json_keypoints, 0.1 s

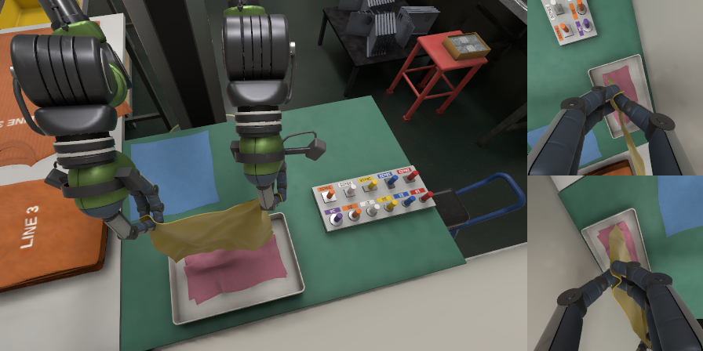R 690 -53 294, 18 11 -98, -95 29 -14, 0, tips 0 -4 146, 12 4 146, -12 5 148. L 693 157 287, 20 14 -97, 91 -38 13, 0, tips 0 6 146, 12 -3 147, -12 -4 147. Base. Camera 861 95 707, -45 11 -89, 24 97 0
{"right": {"points": [669.0, -66.0, 411.7, 699.7, -56.2, 295.7, 680.7, -50.4, 292.9], "thumb": [0.0, -4.3, 146.0], "index": [11.5, 3.7, 146.3], "middle": [-11.5, 4.7, 147.8]}, "left": {"points": [669.5, 140.5, 403.7, 702.6, 153.3, 288.6, 684.3, 160.9, 285.9], "thumb": [0.0, 5.6, 145.7], "index": [11.5, -2.7, 147.3], "middle": [-11.5, -4.4, 146.9]}, "base": [0.0, 0.0, 0.000]}

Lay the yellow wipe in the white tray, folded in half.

{"right": {"points": [667.6, -67.7, 398.9, 698.5, -58.6, 282.9, 679.5, -52.9, 280.0], "thumb": [0.0, 12.3, 137.6], "index": [11.5, -6.8, 141.1], "middle": [-11.5, -9.9, 140.9]}, "left": {"points": [666.4, 137.9, 387.4, 702.3, 156.3, 273.9, 684.1, 164.0, 271.2], "thumb": [0.0, -10.4, 137.1], "index": [11.5, 10.7, 140.8], "middle": [-11.5, 8.1, 140.8]}, "base": [0.0, 0.1, 0.000]}
